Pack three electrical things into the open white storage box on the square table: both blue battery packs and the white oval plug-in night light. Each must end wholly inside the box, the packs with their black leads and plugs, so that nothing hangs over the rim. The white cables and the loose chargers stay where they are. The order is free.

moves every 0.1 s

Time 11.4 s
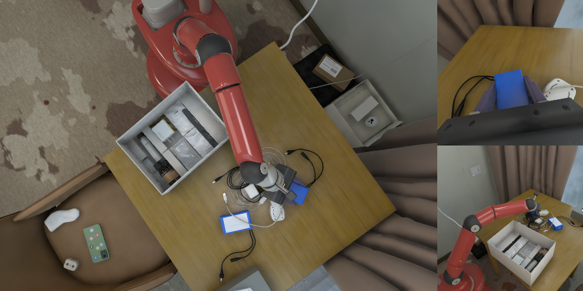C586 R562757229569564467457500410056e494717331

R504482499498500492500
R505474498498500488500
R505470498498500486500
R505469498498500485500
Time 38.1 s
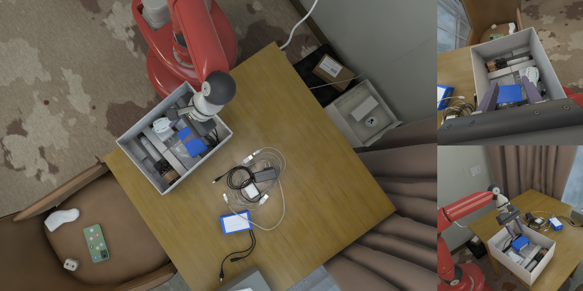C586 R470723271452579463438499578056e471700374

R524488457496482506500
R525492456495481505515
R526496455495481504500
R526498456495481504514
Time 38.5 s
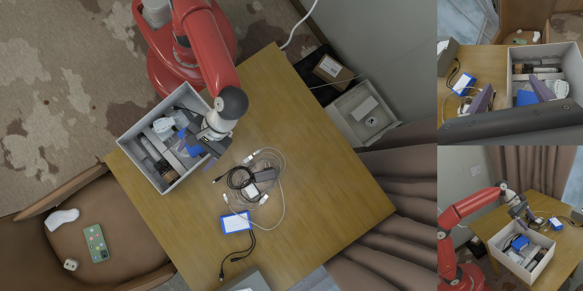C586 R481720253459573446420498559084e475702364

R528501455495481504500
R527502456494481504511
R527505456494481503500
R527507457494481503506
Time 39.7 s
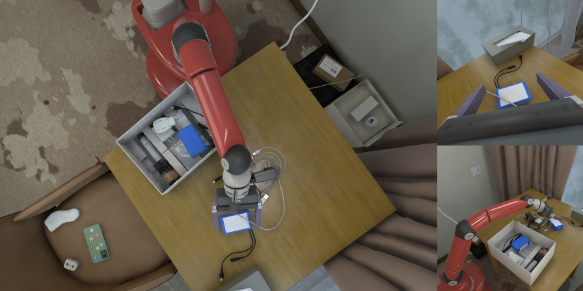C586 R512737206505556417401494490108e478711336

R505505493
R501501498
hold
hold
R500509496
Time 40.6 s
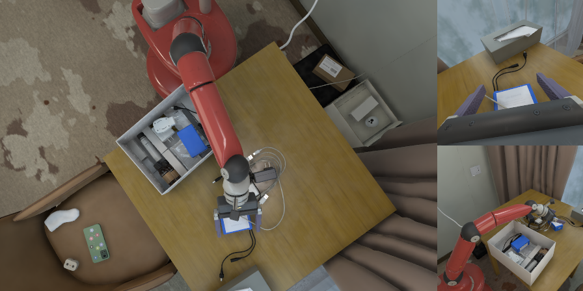C586 R513747200507555417401494487108e476715330

R497521498
R495515509503498498500
R494511519507496497500
R493506523506495497500e478493509
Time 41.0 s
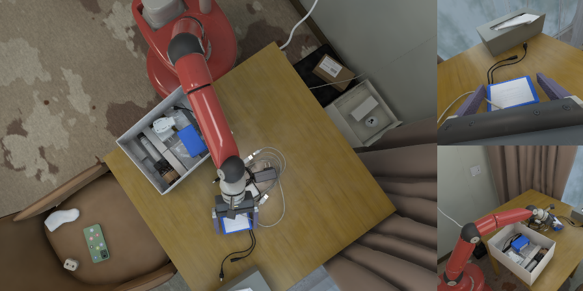C586 R512754203511559420401497485108e473714331

R496506519504495498500e478495507
R497503511502497498500
hold
hold
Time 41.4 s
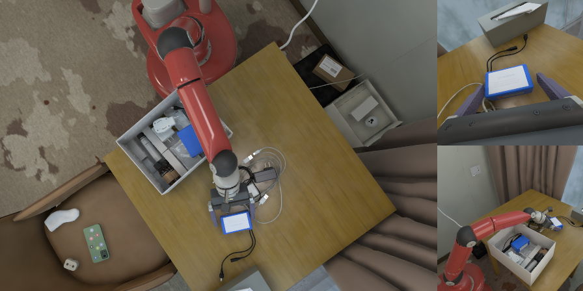C586 R511756208516561422402500480108e468712333

hold
R500499501
R500499501500500500460
R500499501500500500460
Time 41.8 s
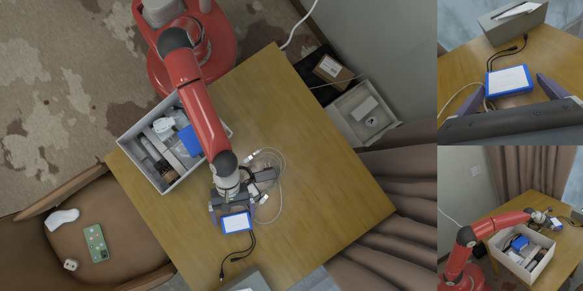C586 R511756208516561423402500480105e468712333

R500499501500500500460
R499499500500500500490
R499499501500500500490
R499499501500500500490
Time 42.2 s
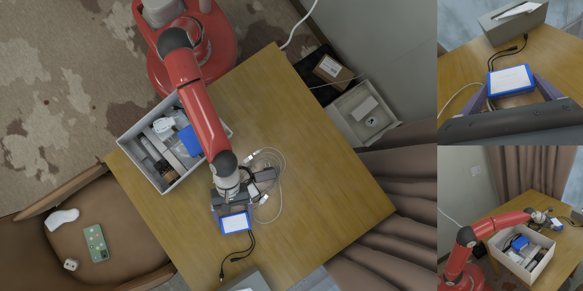C586 R511756208516561423402500480094e467712333

hold
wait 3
R499493499496500501500
R499486497493499501500
R500478496489499501500
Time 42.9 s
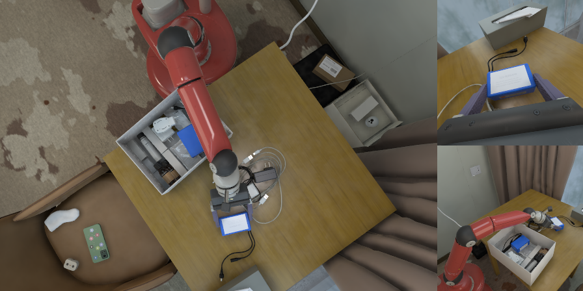C586 R510754207516558420402499480094e468712334

R499475495487500501500
R499474495487500501500
R499474495487500502500
R499475496487500502500
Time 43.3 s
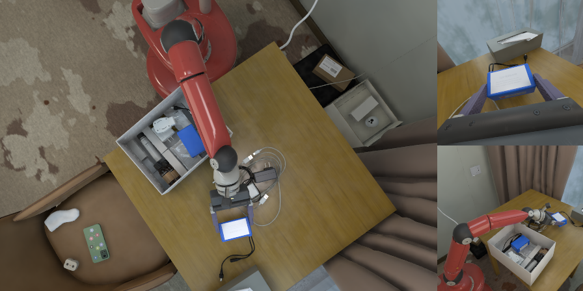C586 R510745204515543411402493480094e471710338

R500477497488500502500
R498481497490501501500
R499485498492501501500
R499491499
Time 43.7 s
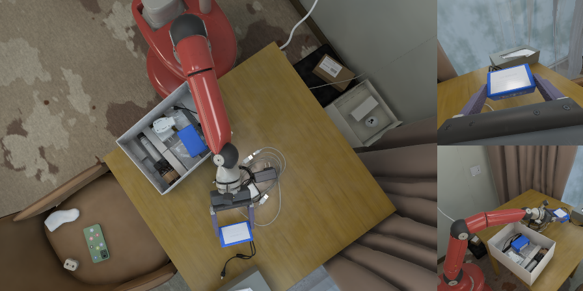C586 R510737203513531406402488482094e477709341

hold
R498497500
hold
R500498501499500500500
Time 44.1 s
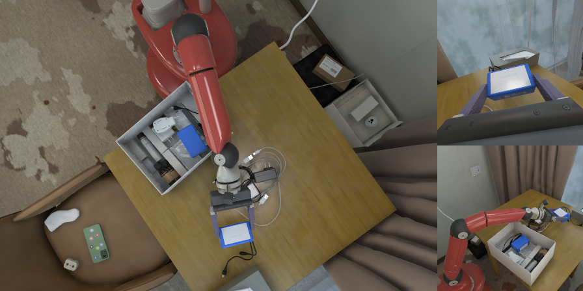C586 R510737202513530405402487483094e478709342

hold
hold
hold
hold
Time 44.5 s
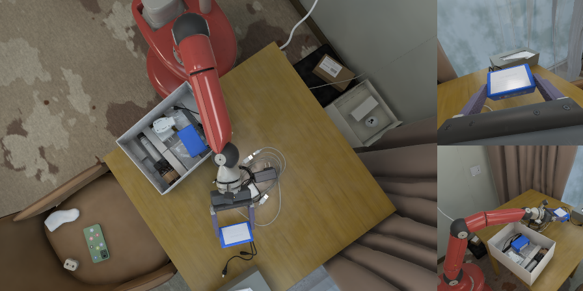C586 R510737203513530405402487483094e478708342

hold
hold
hold
hold
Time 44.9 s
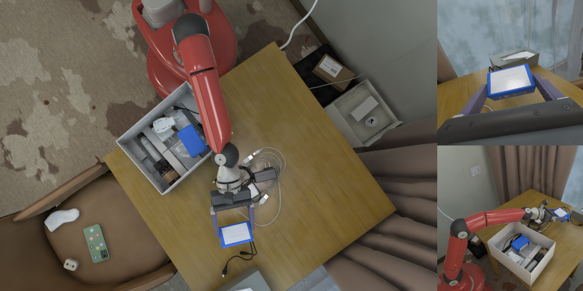C586 R510737203513530405402487483094e478708342

R498486503499501499500
R496472505499503498500
R494456509499505496500
R493448511499506495500
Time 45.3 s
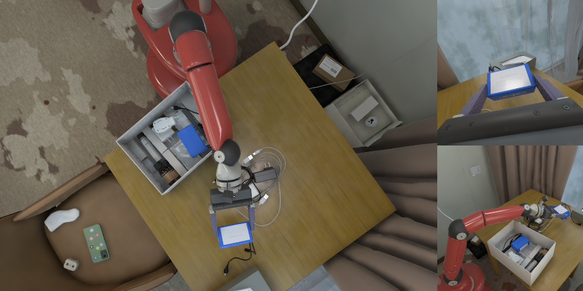C586 R509727204510529405401490487094e476708344

R492444515499506496500
R490445518499507496500
R488447523498509496500
R487450528498509497500
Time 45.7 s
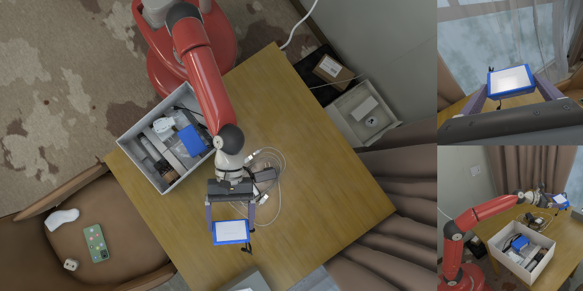C586 R505705211501528404400496497094e474705349

R485454533498510497500
R483458537499511497500
R482463541499511498500
R481467545499511499500
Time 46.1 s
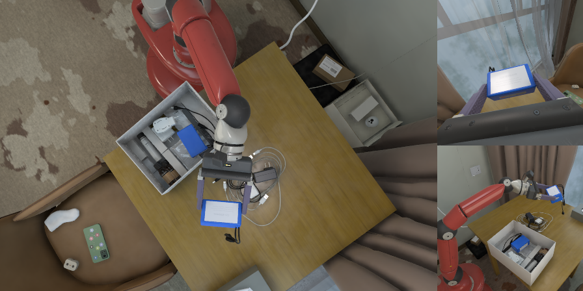C586 R498688227488527404401500512094e474703359

R480472548498512499500
R480477550499512500500
R479480551499512500500
R479482552500512500500
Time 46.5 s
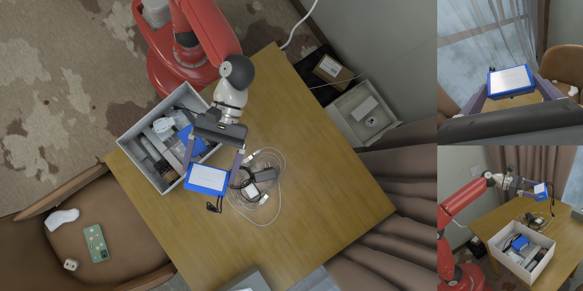C586 R490678247472526408404500529094e473700373

R481485553500512500500
R483487554501512500500
R486491556501513499500
R491497557502513499500
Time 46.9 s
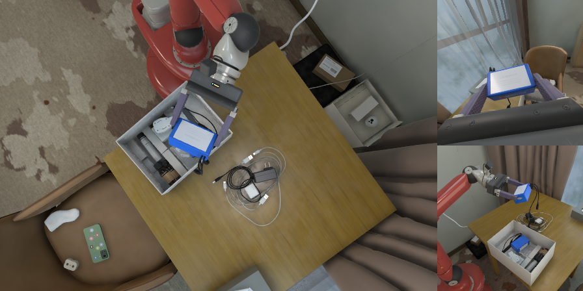C586 R484673270457527414411501545094e471700386

R499505556503513498500
R506513554504513497500
R515524547506512496500
R521532540507510496500
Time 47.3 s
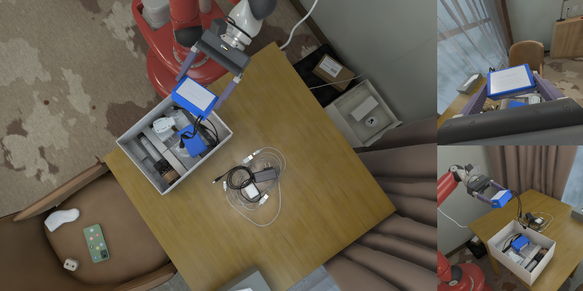C586 R486678293443534425421501561094e470701394

R522541529507508495500
R518547519507507494500
R507550503508505494500
R495550489507503494500
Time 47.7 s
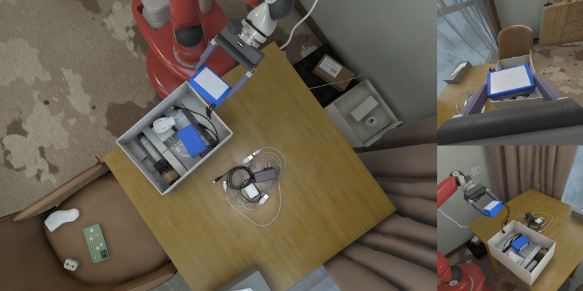C586 R493696301439546435427500568094e470701395

R483544477506501495500
R478538472504499496500
R474532468503498496500
R472529467503498497500
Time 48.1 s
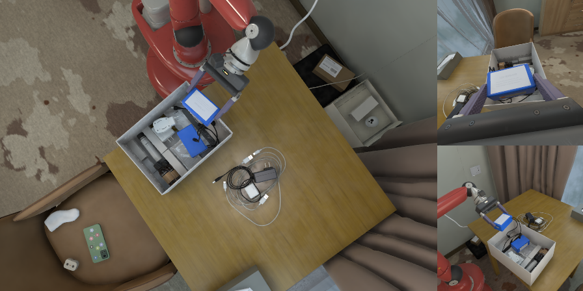C586 R485713290443554438427501568094e469701395

R472527466503498497500
R472526465503497498500
R472525465502497498500
R471526465502497498500
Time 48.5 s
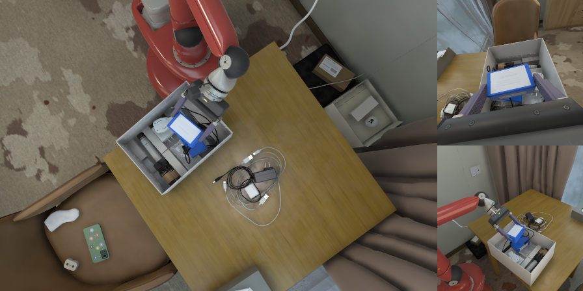C586 R474725276447559439425501566094e469701391

R472526466502497498500
R473525468503497498500
R478525474
R484524481
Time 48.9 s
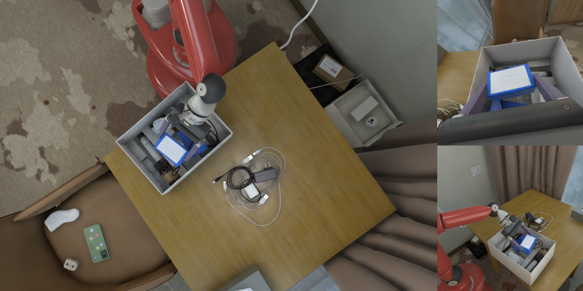C586 R463736263451563440423501564094e470700383

R491522489500499500500
R495519495
R497517498
R498515498
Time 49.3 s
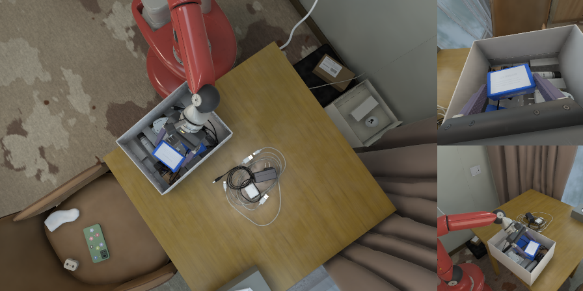C586 R460745260452563440422501563094e470700380

R499509499
hold
hold
hold
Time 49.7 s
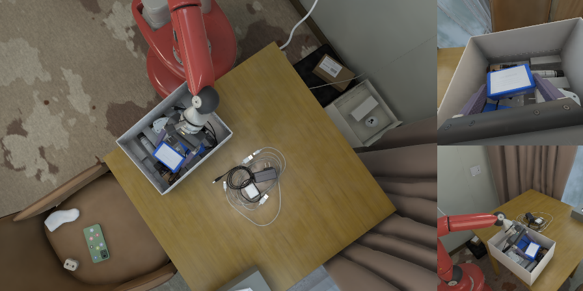C586 R460747259452563439422501563094e470700380

hold
hold
hold
hold
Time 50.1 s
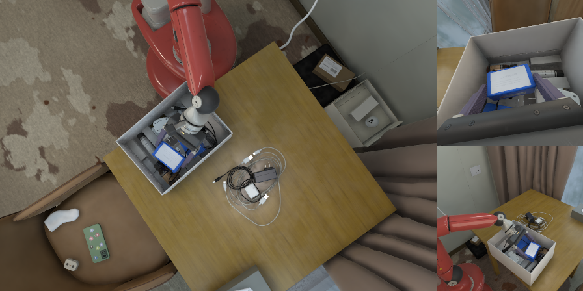C586 R460747259452563439422501563094e470700380

R499501500501500500511
hold
hold
hold
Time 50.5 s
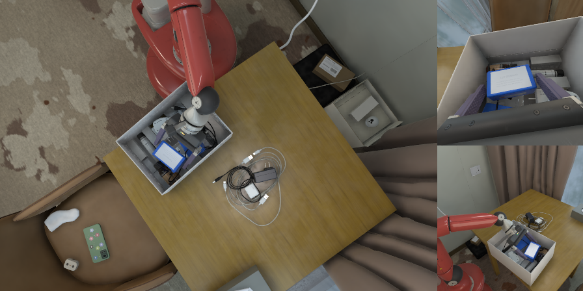C586 R460748259452564440422501563105e470700379

R500493501
R501483502
R504471504
R507461506
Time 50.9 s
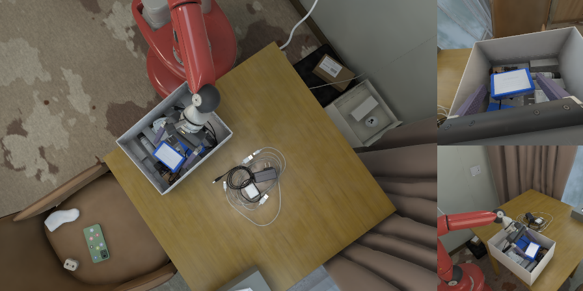C586 R461742260452564440422500563105e470700380

R512456507500499500500
R518454509
R527458511499496501500
R535465515499492501500
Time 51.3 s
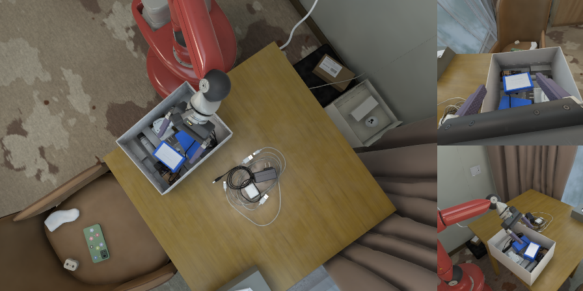C586 R469723264453563438421500561105e470700382

R541472518498488501500
R544478519497486501500e500501519
R546483520497484502500e500502519
R547486521497483502500
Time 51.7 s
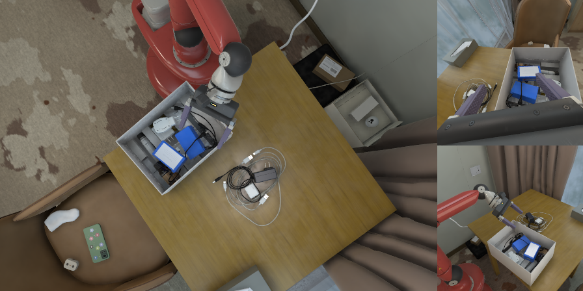C586 R488714271465560428410500544105e470701388

R549487521497483501500
R549487521497483500500
R545488520498484500500
R540489518498486500500
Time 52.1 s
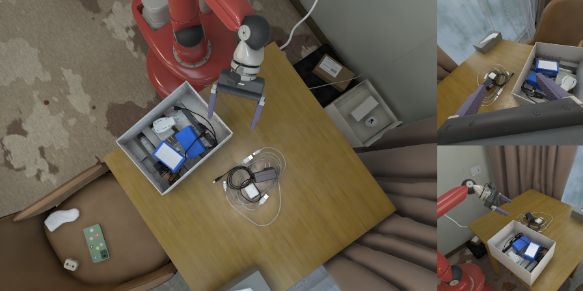C586 R508708280482556419402500521105e468701394

R533491514498489500500
R525493510498491500500
R515496506499494500500
R506498503
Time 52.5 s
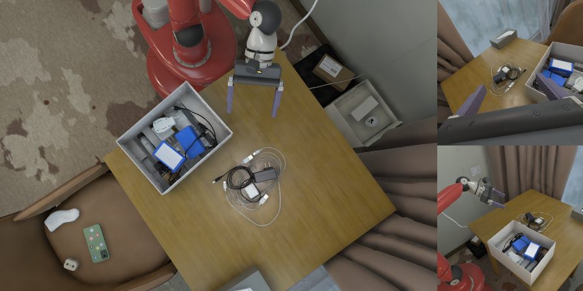C586 R519705285493554416400500508105e467701394

hold
hold
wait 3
R498500499
hold
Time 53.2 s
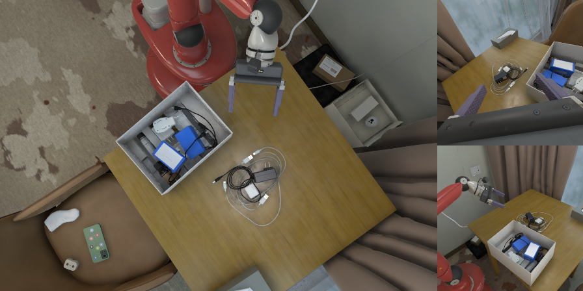C586 R520705285493554416400500508105e467701394

hold
hold
hold
hold
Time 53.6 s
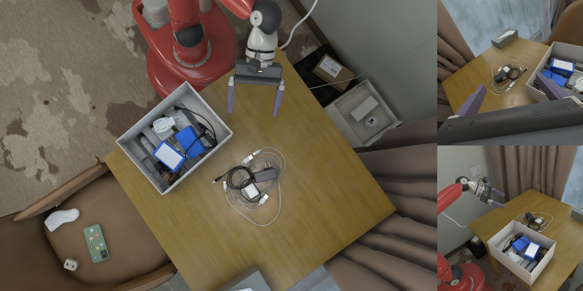C586 R520705285493554416400500508105e467701394

hold
hold
hold
hold
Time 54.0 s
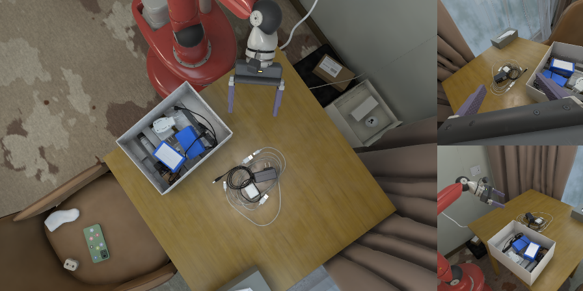C586 R520705285493554416400500508105e467701394

done
